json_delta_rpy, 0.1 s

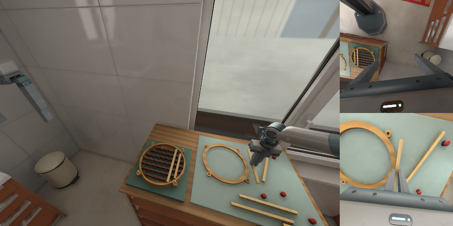R 518 -523 74, 0 -1 -100, -33 -94 1, 11. L 474 424 500, 0 0 -100, 0 100 0, 128. Base. Camera 141 -7 740, 81 -6 -59, -7 -100 0

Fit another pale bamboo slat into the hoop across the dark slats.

{"right": {"position": {"x": 3.5, "y": 23.7, "z": 1.9}, "grip": 0.00}, "left": {"position": {"x": 0.3, "y": 0.5, "z": -0.3}}}
